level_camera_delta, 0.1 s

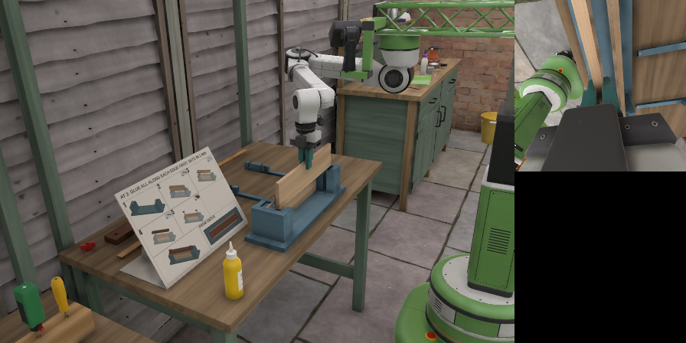R 141 605 1453, 1 100 0, -85 0 53, 12. Base. Camera 800, -2 39 92, 100 4 0

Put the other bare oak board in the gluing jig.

R500502500500500500488 B500500500
